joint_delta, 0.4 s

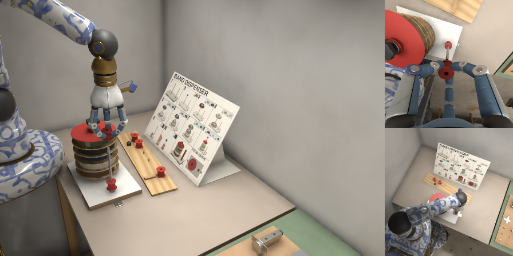R joints 82 5 42 117 -3 61 66, 319 -232 230, -2 2 -100, -25 -97 -1, 19, tips 0 -19 146, 12 7 144, -17 10 146. Torso joints 582. Base. Camera 64 -1043 676, 49 74 -46, 84 -54 4

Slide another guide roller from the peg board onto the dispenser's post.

R485540492523477454521485t500505498i500500500m504494497
